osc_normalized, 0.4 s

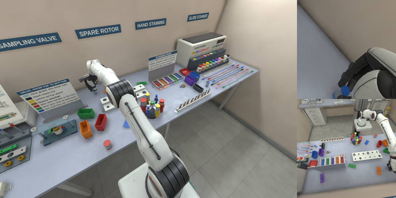R 905 123 62, 0 0 -100, 95 33 0, 17, tips 21 45 176, 34 83 178, 9 83 178, -14 57 88, -30 57 79. Base. Head -32 45. Camera 13 114 702, 60 -37 -71, -52 -85 0

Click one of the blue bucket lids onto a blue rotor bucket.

[-0.342, -0.308, 0.223, 0.000, 0.000, -0.216, 0.99, 0.005, 0.041, -0.015, -0.005, -0.016, -0.005, 0.001, -0.016, -0.006, -0.002, 0.009, -0.030, -0.006, 0.009, -0.024, 0.000, 0.000, 0.000, 0.000, 0.000]
